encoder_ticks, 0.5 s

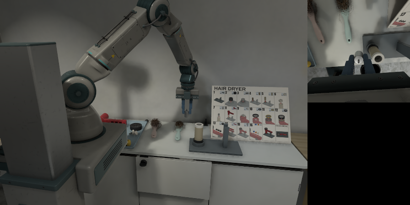R joints 55 44 20 98 -20 42 -25, 475 -344 176, 1 1 -100, 2 -100 0, 23. Torso joints 585. Base. Camera -568 -400 557, 93 20 -31, 21 -98 -2
2669,2547,2281,3160,1816,2525,1758,23,585,0,0,2048

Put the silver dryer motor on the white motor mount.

2750,2570,2293,3109,1802,2555,1682,17,585,0,0,2048
